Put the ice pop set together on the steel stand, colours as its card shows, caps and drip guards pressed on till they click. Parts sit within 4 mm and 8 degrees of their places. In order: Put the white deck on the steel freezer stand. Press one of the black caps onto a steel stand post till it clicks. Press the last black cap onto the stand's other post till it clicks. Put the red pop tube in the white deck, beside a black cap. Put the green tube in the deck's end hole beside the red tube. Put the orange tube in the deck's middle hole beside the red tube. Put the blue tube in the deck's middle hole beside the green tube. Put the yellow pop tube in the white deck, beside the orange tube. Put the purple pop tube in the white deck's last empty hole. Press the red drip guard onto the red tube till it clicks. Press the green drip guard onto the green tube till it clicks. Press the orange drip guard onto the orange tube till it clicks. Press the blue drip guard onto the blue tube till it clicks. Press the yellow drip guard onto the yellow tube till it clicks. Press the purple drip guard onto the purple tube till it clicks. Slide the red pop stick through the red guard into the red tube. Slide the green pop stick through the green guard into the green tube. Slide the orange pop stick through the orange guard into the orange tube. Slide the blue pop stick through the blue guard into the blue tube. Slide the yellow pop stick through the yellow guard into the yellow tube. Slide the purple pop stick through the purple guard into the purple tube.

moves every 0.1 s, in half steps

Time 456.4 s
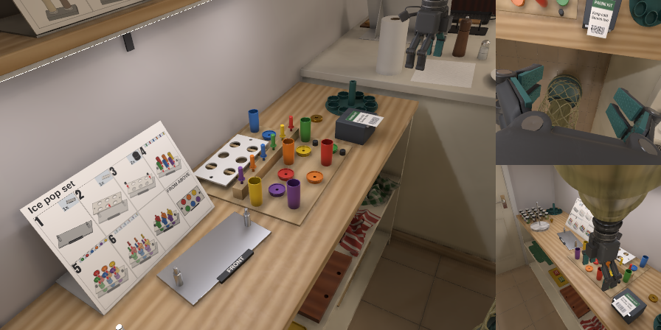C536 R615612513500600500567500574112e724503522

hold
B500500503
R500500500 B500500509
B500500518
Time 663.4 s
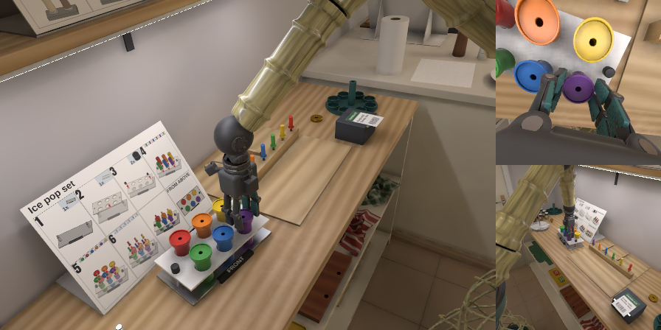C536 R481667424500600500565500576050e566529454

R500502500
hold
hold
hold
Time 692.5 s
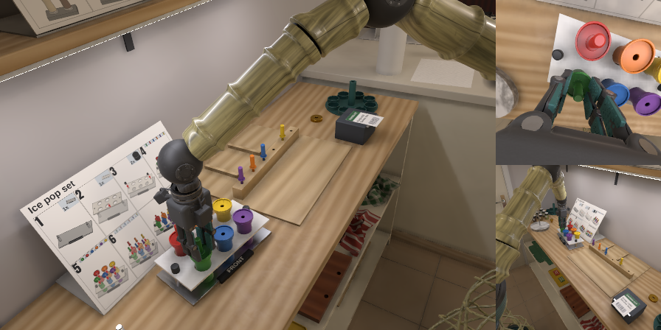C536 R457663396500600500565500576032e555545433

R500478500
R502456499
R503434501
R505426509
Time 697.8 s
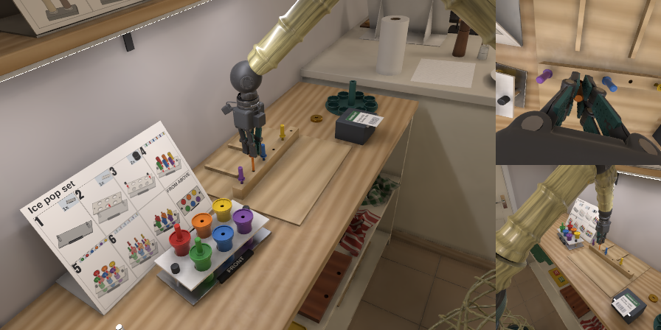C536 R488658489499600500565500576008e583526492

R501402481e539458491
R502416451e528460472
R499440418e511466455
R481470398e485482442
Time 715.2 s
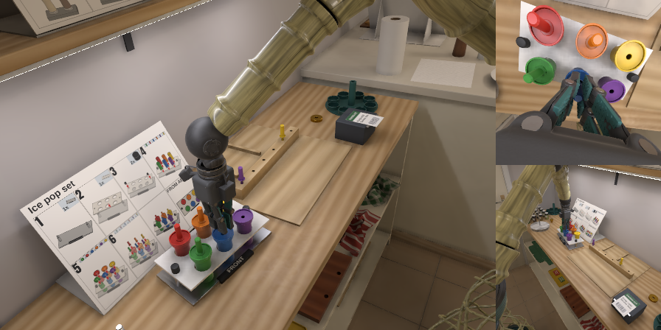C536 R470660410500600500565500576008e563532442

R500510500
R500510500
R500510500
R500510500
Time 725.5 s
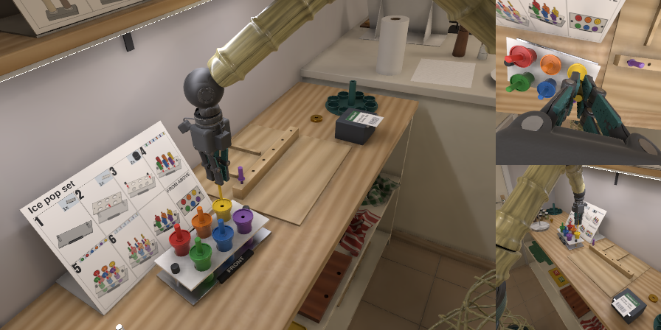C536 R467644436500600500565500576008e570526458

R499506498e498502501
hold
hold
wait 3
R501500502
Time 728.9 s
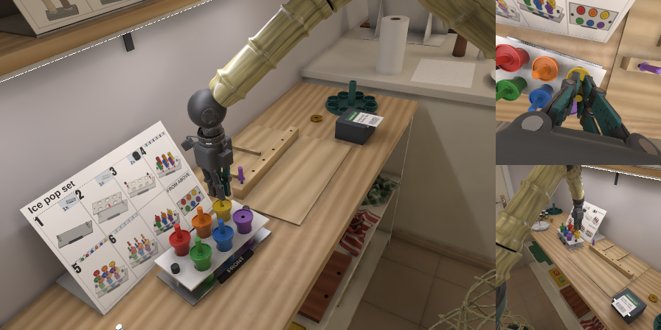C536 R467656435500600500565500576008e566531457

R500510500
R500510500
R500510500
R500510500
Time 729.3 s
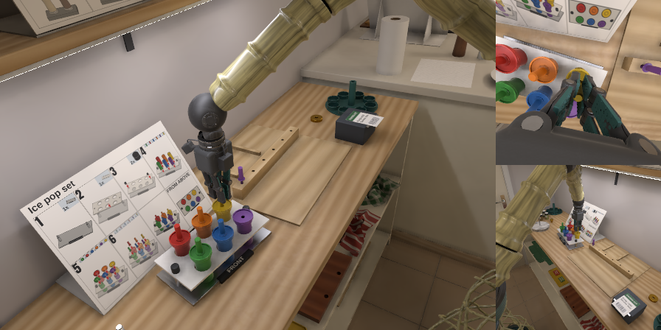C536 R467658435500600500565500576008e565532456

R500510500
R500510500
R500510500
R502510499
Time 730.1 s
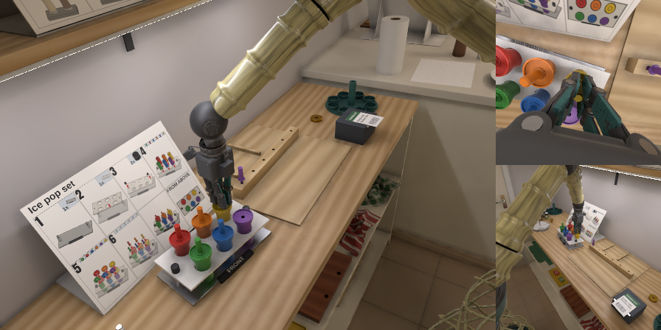C536 R467663435500600500565500576008e563534456

R500506500
R500500500
hold
hold
hold
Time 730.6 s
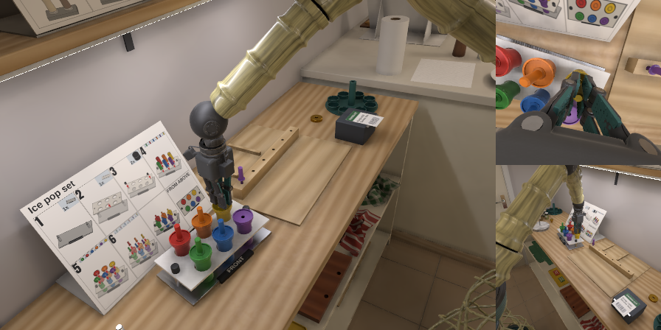C536 R467663435500600500565500576008e563534456

hold
hold
R500500500500500500524
hold
hold
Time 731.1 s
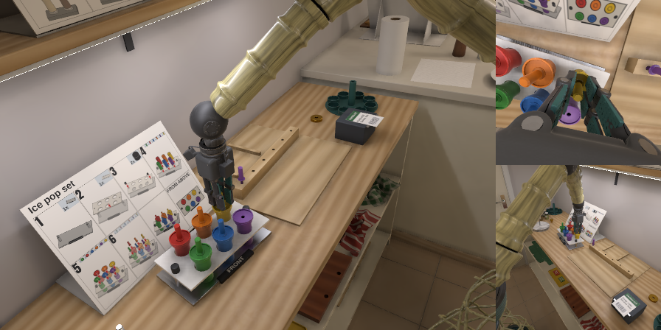C536 R467663435500600500565500576029e563534456

hold
hold
hold
R502476499
R502452499
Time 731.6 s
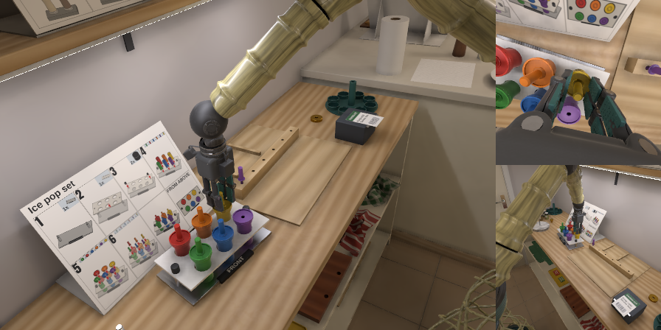C536 R467661435500600500565500576032e564533456

R501432502
R504428511
R513448550
R526476589500500500503e529480559
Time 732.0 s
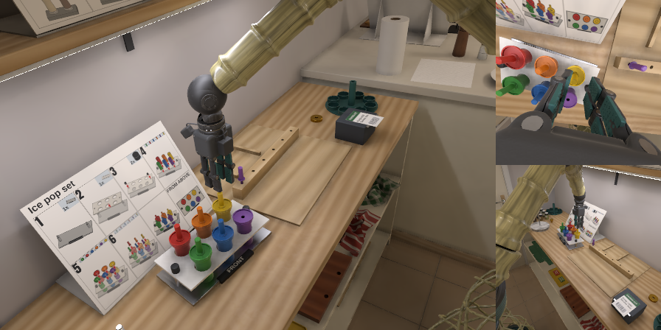C536 R469648440499600500565500576032e570526459

R531500609499500498500e527490572
R532512608e523498568
R527516591e517502557
R522516575502500499500e513502546
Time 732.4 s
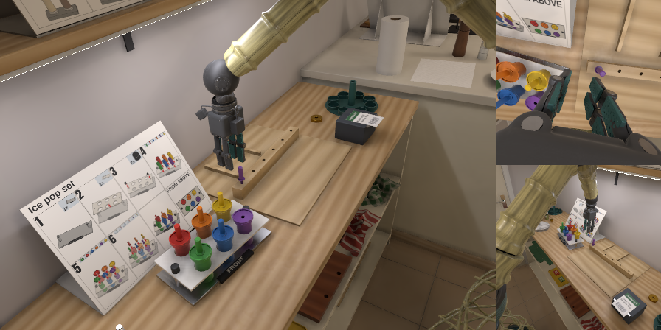C536 R475649462500600499565501576035e575525474

R517514557e509504532
R513514543e507506524
R509512527
R505508518
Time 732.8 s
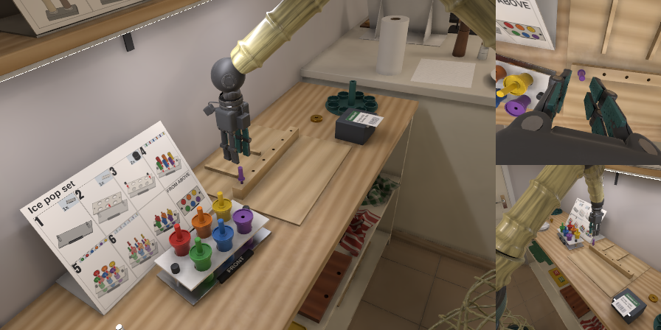C536 R478652473500600500565500576035e577526480

R503508510
R501508506
hold
hold
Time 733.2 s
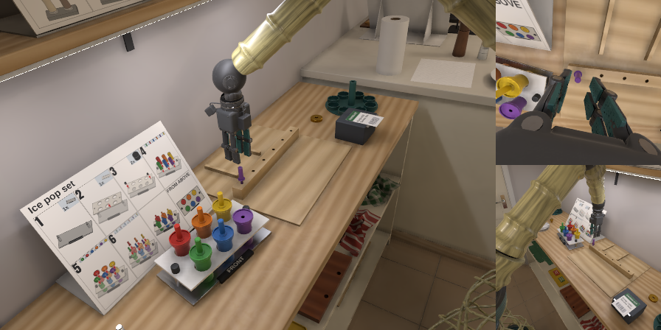C536 R478654474500600500565500576035e577526481

hold
hold
hold
R502518499
R503536498
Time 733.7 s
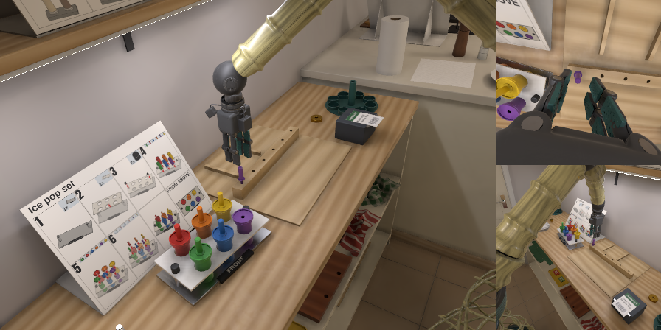C536 R478655474500600500565500576035e576527480

R502550499
R500552500
R499550498
R501542497
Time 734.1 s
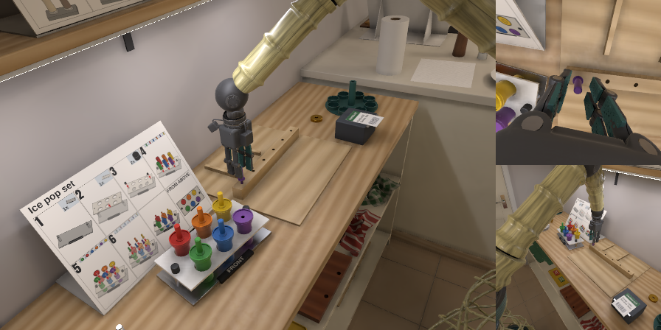C536 R479667474500600500565500576035e572532480

R500530500
R502520499
R500508500
hold
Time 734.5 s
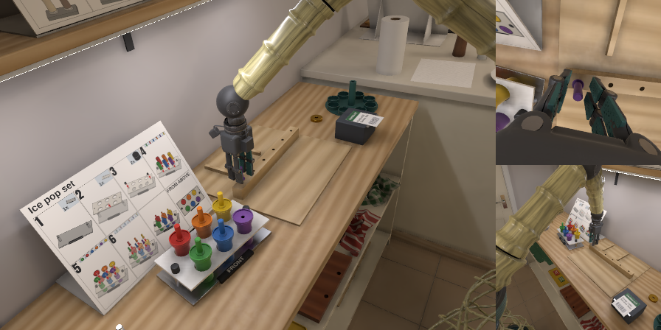C536 R479671474500600500565500576035e570534480

R500498500500500500465
hold
hold
hold
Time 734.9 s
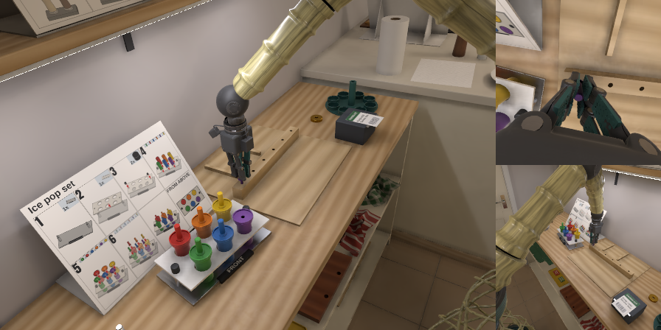C536 R479671474500600500565500576008e570534480

hold
hold
R500480500e507490505
R501458497e516480504
R501440497e524470502
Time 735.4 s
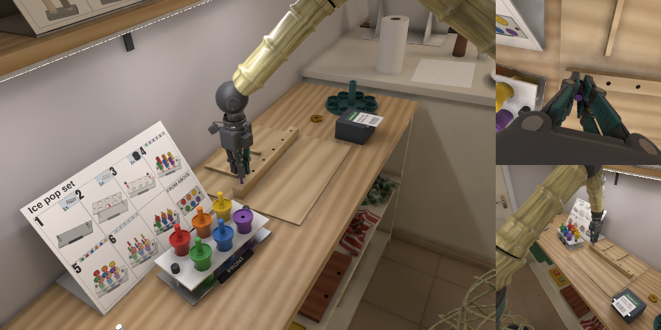C536 R478667474500600500565500576008e572532481

R501430495e527468498
R500418484e531460489
R503416466e529458479
R504424435e522458462
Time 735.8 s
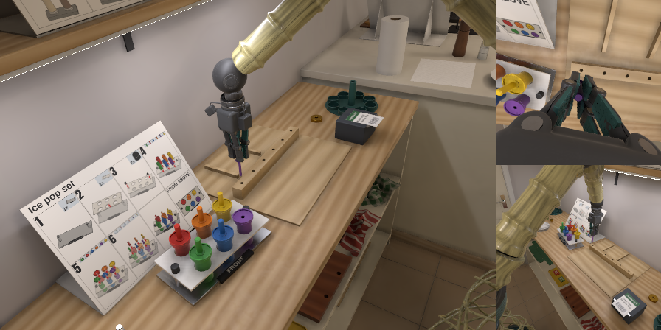C536 R479652472500600500565500576008e578523478

R504442407e513464446
R504468391e504474438
R505486389e496484437
R504496394e493490439
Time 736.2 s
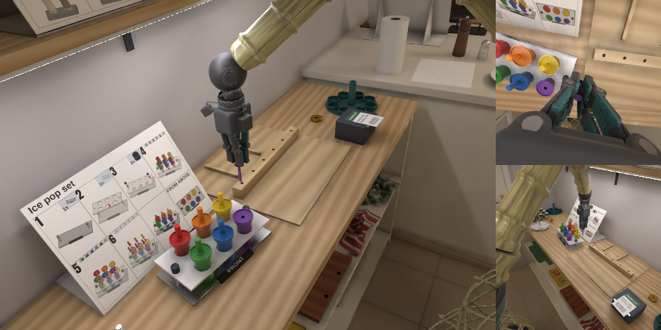C536 R480641448500600501565499576008e579517465

R504500403e492494447
R504504419
R504506435
R503508452
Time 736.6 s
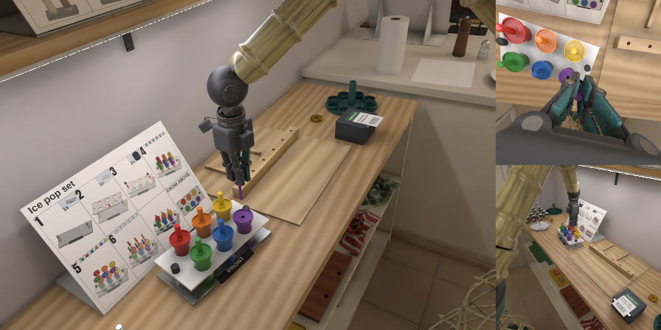C536 R481642430500600501565499576008e578516454

R502508467
R502508476
R502508483
R501506490
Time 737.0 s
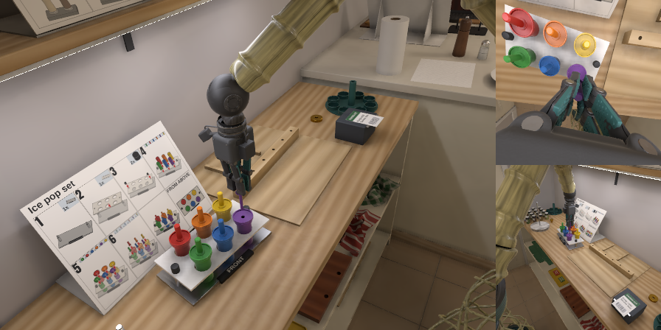C536 R481644424500600500565499576008e577517450

R500506496
R501504497
hold
hold
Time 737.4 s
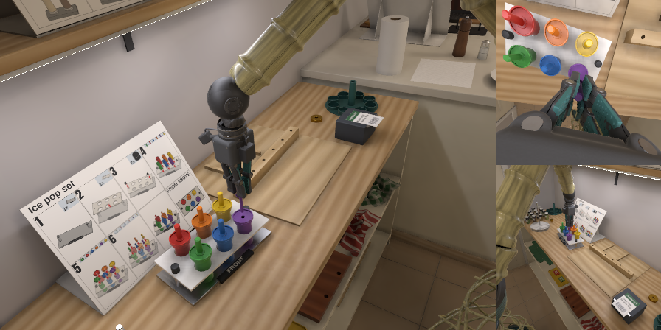C536 R481645424500600500565499576008e576517450

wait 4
R500502500
R500506500
R500510500
R500510500
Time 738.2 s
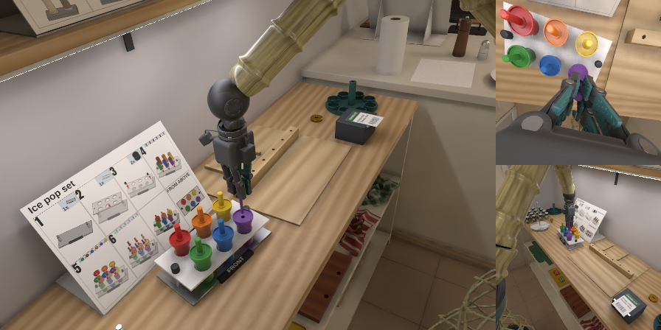C536 R481646424500600500565500576008e576518450

R500510500498500501500
R500510500
R500510500
R500510500
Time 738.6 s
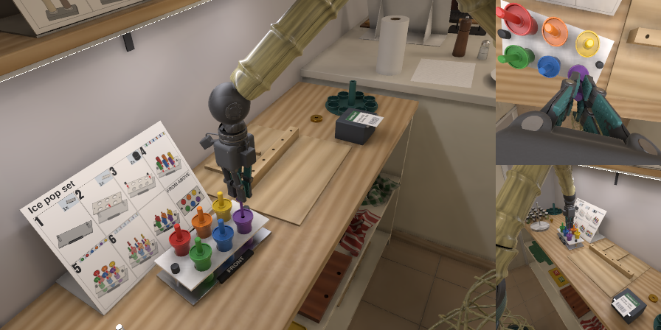C536 R481648424500600499565500576008e575519450

R500510500
R500510500
R500510500
R500510500
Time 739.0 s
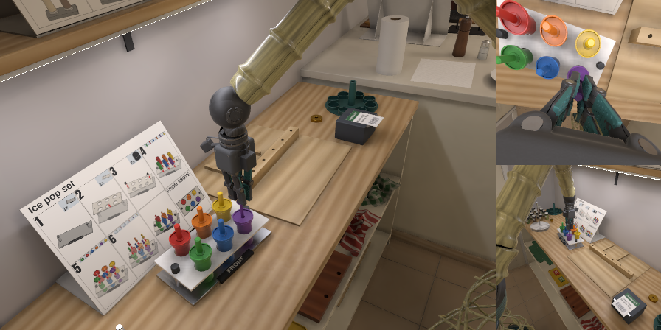C536 R481651424500600499565500576008e574520450

R500510500
R502510499
R502510499
R500510500
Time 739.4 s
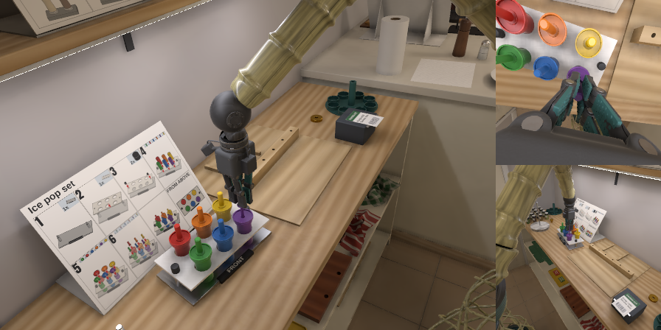C536 R481653424500600499565500576008e573521450

R500510500
R500510500e495506503
R500510500e495506503
R500510500e496506500
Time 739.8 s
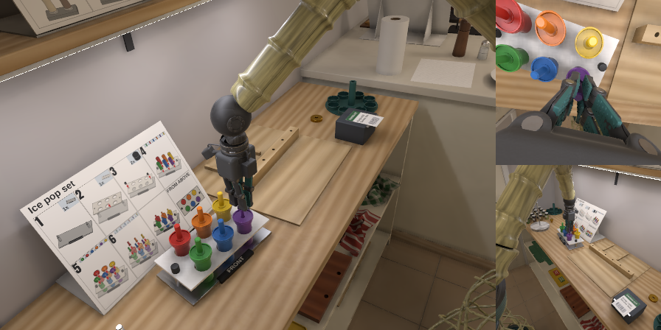C536 R481655424500600499565500576008e572522450

R500510500e496504500
R500510500e496504500
R500510500e495504499
R502512499e495506499
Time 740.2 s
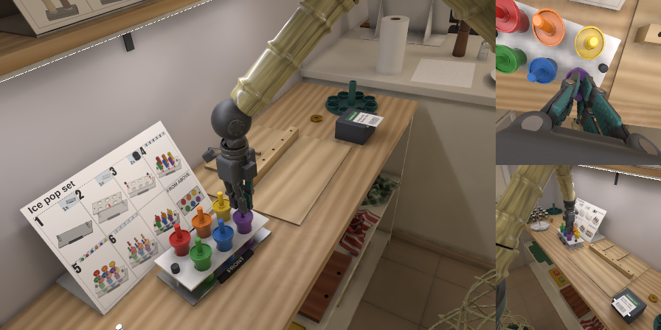C536 R481658424500600499565500576008e571523450

R500510500e496506500
R500510500e496506500
R500510500e496506498
R502510499e496506498
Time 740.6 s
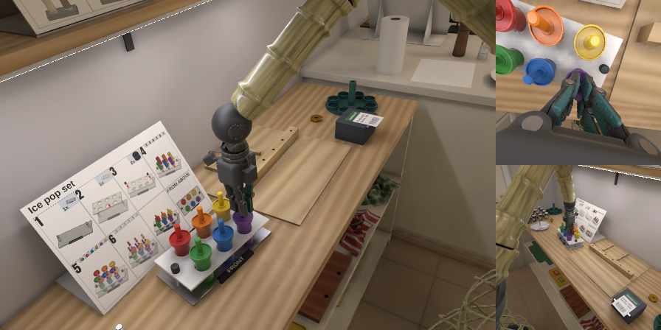C536 R481660424500600499565500576008e570524450

R501510497e496504500
R499510498e495504499
R500510500e495506499
R500510500e496506500
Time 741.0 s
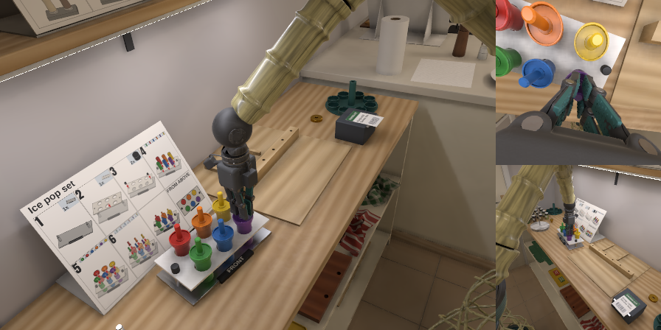C536 R481663424500600499565500576008e569525449

R500500500
hold
hold
hold
hold
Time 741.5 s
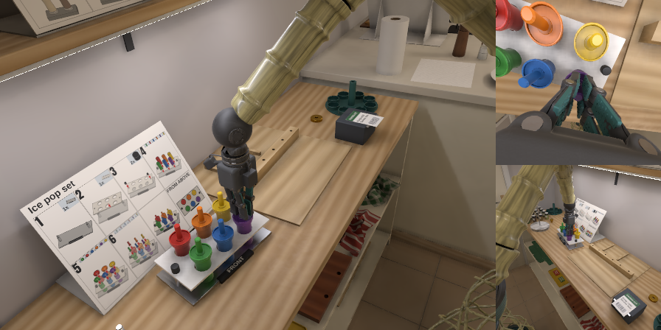C536 R481662424500600499565500576008e569525450

hold
R502500499500500500524
hold
hold
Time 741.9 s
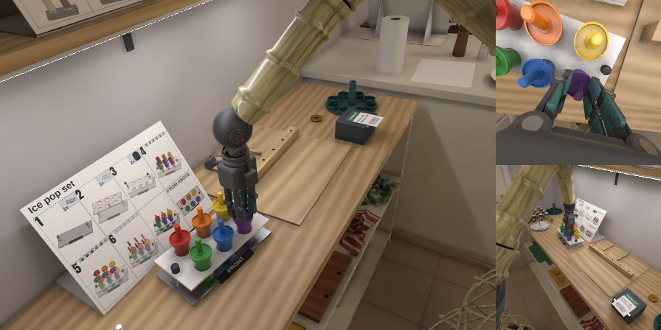C536 R481663424500600499565500576032e569525450

hold
hold
hold
R500478500
R500456500
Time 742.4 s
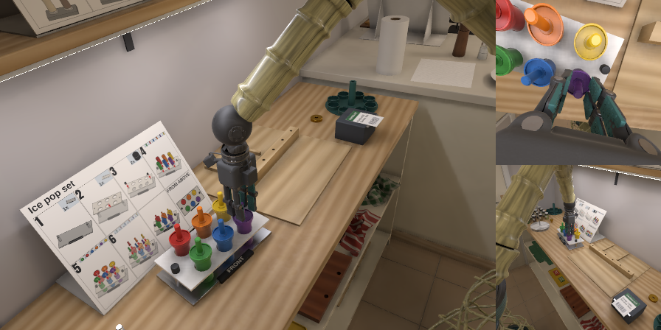C536 R481660424500600499565500576032e570524450

R500436500
R502426499
R502414499496500493500
R504410500488500484540
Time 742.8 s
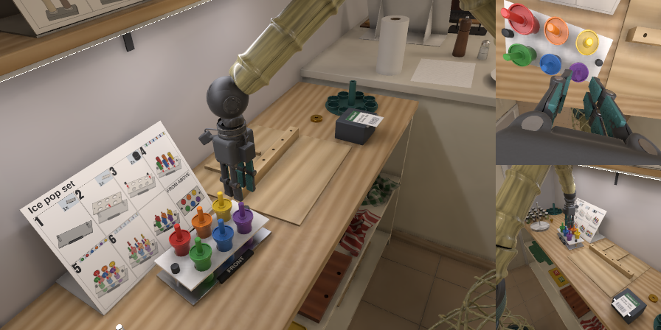C536 R482645424502600498565500576032e576518451

R504418500485500481540e512496553
R505432501486500483540e508502546
R507448500491500489537e509498527
R509464499
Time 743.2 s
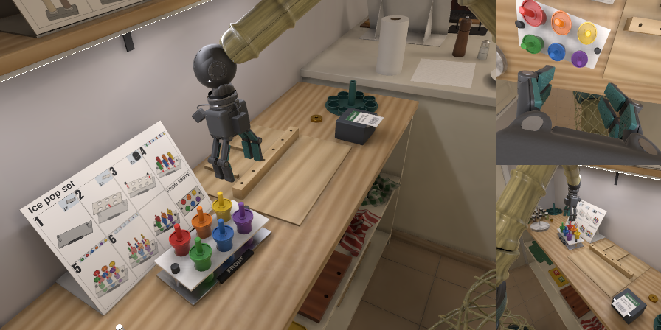C536 R483628424513599489565500576089e579517460

R513480499
R515494503
R511500503
R510502501
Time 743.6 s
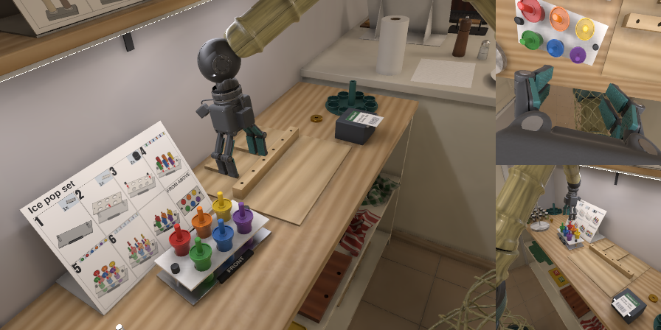C536 R486627424513599489565500576090e581514460

hold
hold
hold
hold
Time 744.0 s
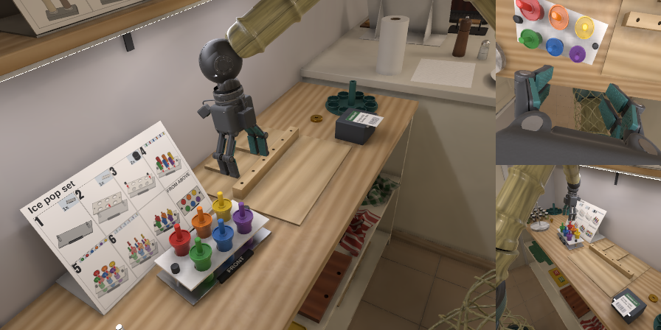C536 R486627424513599489565500576090e582514461

hold
hold
hold
hold
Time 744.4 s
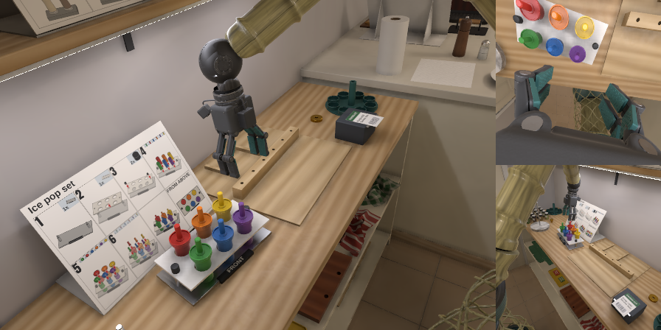C536 R486627424513599489565500576090e582514461

hold
hold
hold
hold
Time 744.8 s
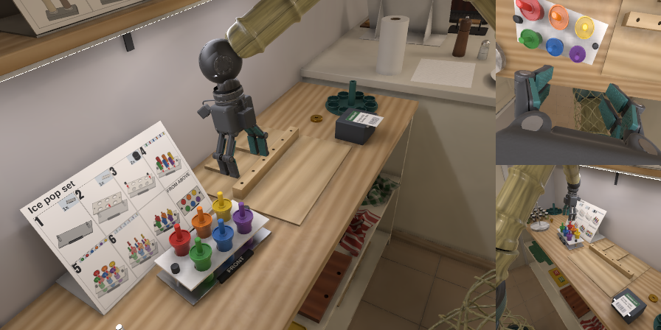C536 R486627424513599489565500576090e582514460

done
